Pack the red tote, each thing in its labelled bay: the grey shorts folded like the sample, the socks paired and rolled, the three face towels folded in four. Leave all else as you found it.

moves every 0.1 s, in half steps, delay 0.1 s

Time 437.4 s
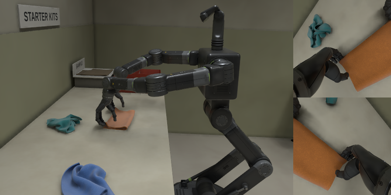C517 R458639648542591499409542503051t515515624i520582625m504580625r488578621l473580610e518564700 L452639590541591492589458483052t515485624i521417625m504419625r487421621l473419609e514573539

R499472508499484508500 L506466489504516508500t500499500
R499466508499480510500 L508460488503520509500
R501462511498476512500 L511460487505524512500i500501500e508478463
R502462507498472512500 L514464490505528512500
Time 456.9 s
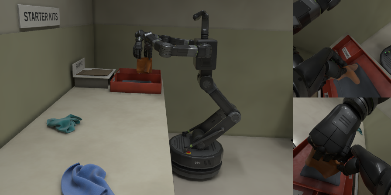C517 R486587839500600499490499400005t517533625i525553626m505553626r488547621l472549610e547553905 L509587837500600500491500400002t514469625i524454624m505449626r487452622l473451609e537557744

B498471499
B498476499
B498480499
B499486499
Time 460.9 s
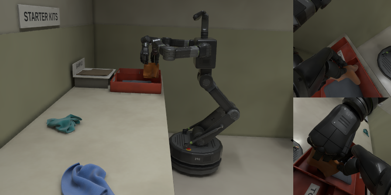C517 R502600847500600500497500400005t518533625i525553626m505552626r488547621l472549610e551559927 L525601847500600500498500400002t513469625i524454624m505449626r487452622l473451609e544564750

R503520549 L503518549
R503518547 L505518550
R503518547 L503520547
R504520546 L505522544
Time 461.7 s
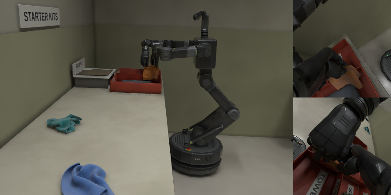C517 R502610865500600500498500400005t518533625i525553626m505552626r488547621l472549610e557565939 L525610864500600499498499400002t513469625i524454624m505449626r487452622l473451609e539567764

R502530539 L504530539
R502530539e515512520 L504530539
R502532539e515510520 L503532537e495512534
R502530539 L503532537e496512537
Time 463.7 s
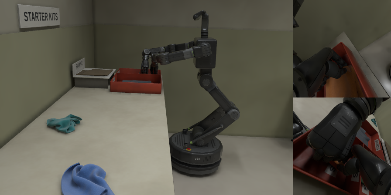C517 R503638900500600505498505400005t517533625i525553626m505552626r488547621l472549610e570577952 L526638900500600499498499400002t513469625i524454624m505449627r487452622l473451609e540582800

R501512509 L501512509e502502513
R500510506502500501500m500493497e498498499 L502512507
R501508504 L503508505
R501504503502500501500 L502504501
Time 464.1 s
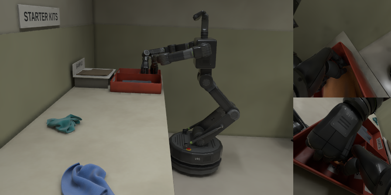C517 R503640902500600506498506400005t517533625i525553626m505552626r488547621l472549610e570578952 L526640902500600499498499400002t513469625i524454624m505449627r487452622l473451609e541583803

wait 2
R501498498
hold
Rt500522493i496487495m500495498r499502500l500502500 Lt504477492i496508496m500507496r500499500l499498500
Rt499512497i496496498m500502499r499508501l499507500 L503496499t503487497i497499500m499498498r500493501l499493501
R501496496t498500499i498507499m500510499r500515501l499513500 L503496497t502499499i498487502m499489500r500488500l499487501
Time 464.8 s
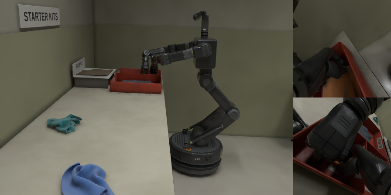C517 R503641903500600507498507400005t517533625i524553626m504552626r488547621l472549610e570577952 L526641902500600499498499400002t513469624i524453624m505449627r487451622l473451609e541583803

Rt498495500i498511500m500511500r499518501l500514500 L501494496t502503500i499487500m500489500r500486500l500486500
R502496494t498494500i498514500m500511500r501511500 Lt503505500i498485499m500489499r501489499
R502496494t498495500i498509498m500508500l501507500 L501494498t502505501i498487499m500494499l501494499
R502496494t499498500i499505498m500506500r501501499 L501494496t501503500i499495500l500496500
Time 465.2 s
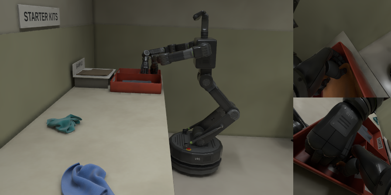C517 R503641903500600507498507400019t516529624i521564626m504563625r487565622l472564610e570577952 L526641902500600499498499400017t515470624i522439625m504437626r487437622l472436609e541583803

L501492496t500501500m501500500
R501496496t501503500i500503500m500503500r500499500l500499500 Lt500499500i500503500m500501500l500499500
R501496496t501510498i500498500m500498500r500498500 L501494496
R501496496t502517495i500493499m500495499
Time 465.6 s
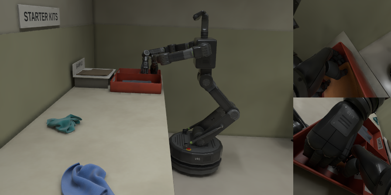C517 R503641902500600507498507400026t515528624i520569624m504569625r488566622l472567610e570577952 L526640902500600499498499400024t515472624i521434625m504434625r488434621l472432609e541583802

Rt502520493i500489498m500494499
Rt501514495 L503496499
Rt500506498i500495499r500499500l500499500
Rt500501500i500497500r500498500
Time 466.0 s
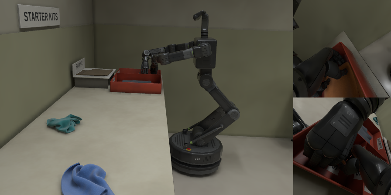C517 R503640902500600507498507400006t516544620i521564624m504565624r488564622l472566610e569577952 L526640901500600499498499400022t515472624i521435625m504435625r488434621l473432609e541582802

Rt500498501i500499500m500499500l500498500
Rt500496502
R503498497t500495502i500501500m500500501r500499500 L501498496
Rt500496502
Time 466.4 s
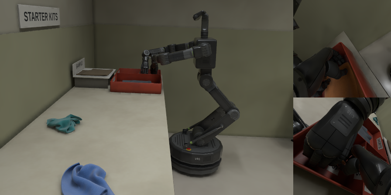C517 R503640902500600507498507400010t515540622i521564624m504564624r488562622l472564610e569577952 L526640902500600499498499400022t515472624i521435625m504435625r488434621l473432609e541582802

Rt500497501l501499500
R501496496t500498501r500499500 L503498497
hold
Rt500499500i500501501
Rt500499500
R503496499l500499500 L501494498
R503490499 L502486501
R502482501 L502476501
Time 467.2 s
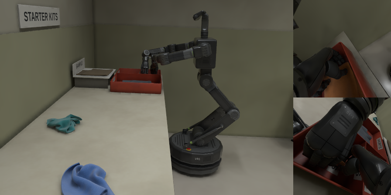C517 R503640901500600507498507400016t515534624i521566625m504564625r488561622l473563610e569577952 L526640901500600499498499400022t515472624i521435625m504435625r488434621l473432609e541582802

R502470501r500499500 L504462501
R502462501 L503450499
R503452499t500496500i500498500m500499500r500502500l500502500 L501438492
R501446496t500494500i500499500m500501500r500506500l500506500 L499432483
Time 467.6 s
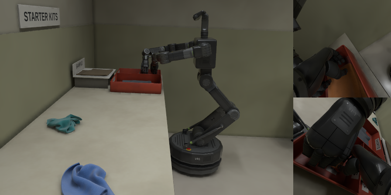C517 R503636902500600507498507400016t515534624i521566626m504564625r488560622l473562610e570575953 L526634902500600499498499400022t515472624i521435625m504435625r488434621l473432609e540580802

R501442492497500501500 L499430472
R501442485496500501500 L499432464e488460465
R500442481496500501500 L498436455501498504500
R499444479496500499500e491476495 L498440449500498506500
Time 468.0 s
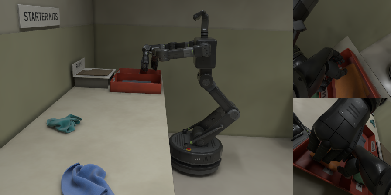C517 R503626901500600505498505400021t515529624i521565626m504565625r488566622l473568610e570572954 L526621898500600500498500400022t515472624i521435625m504435625r488434621l473432609e538573797

R497446476496502499500e491474495 L498446442500498506500
R495448475 L496450440500496506500
R494446473497502501500 L496456436500496506500
R493448470497502501500 L496458434500496506500
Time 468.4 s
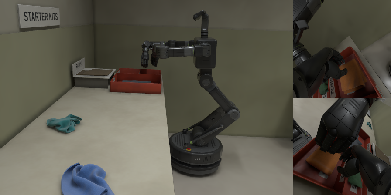C517 R502616897500600503497503400022t515529624i521565626m504565625r488566622l473568610e568567953 L525611888496600500500500400022t515472624i521435625m504435625r488434621l473432609e536567786

R489450469 L495466431501498504500
R489456469498504499500 L494470433501498504500
R488462471 L495478439499498504500
R491470476498502499500 L498484449499498504500e507484458
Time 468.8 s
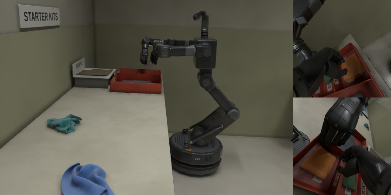C517 R500607891500600502496502400022t515529624i521565626m504565625r488566622l473568610e566564950 L524604875492600500502501400022t515472624i521435625m504435625r488434621l473432609e537564774

R492476480 L500490462
R496482486497502501500 L499492472499500502500
R499490491
hold
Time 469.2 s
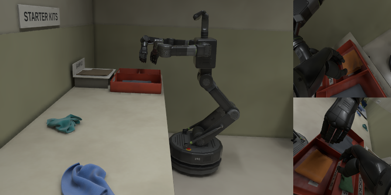C517 R498603888500600501495501400022t515529624i521565626m504565625r488566622l473568610e563562948 L523602868490599500503500400022t515472624i521435625m504435625r488434621l473432609e538561767

L503498499
hold
hold
B500501500
B500504500
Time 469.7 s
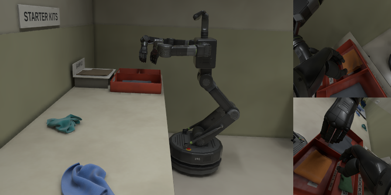C517 R498602887500600500494500400022t515529624i521565626m504565625r488566622l473568610e563562948 L523602867490599499503500400022t515472624i521435625m504435625r488434621l473432609e538561766

B501509500
B502514501
B502518501
B502522501
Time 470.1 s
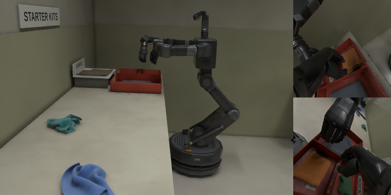C517 R498602885500600500494500400022t515529624i521565626m504565625r488566622l473568610e563562945 L522602864490599499503500400022t515472624i521435625m504435625r488434621l473432609e538561763

B503527501
B503531501
B503534501
B504538501
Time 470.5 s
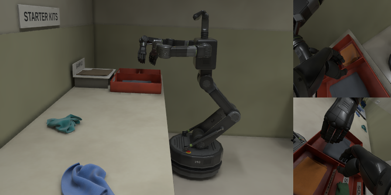C517 R495602872500600500494500400022t515529624i521565626m504565625r488566622l473568610e560562934 L520602851490599499503500400022t515472624i521435625m504435625r488434621l473432609e536561752

B505543502
B505547502
B505550502
B505553502
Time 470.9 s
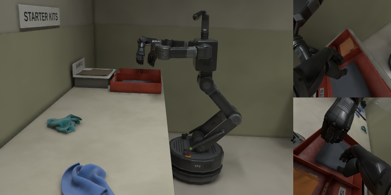C517 R491602853500600500495500400022t515529624i521565626m504565625r488566622l473568610e557562917 L516602833490599499504500400022t515472624i521435625m504435625r488434621l473432609e533561735

B506555502
B506560502
B506563502
B506565502
